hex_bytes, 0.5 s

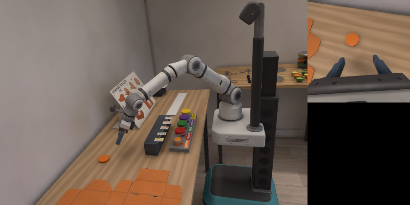R -265 622 1037, -50 86 0, 0 0 100, 75. Base. Camera 730, -5 39 92, 99 13 0

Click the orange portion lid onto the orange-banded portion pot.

AC670BB5987E85972B510800800800
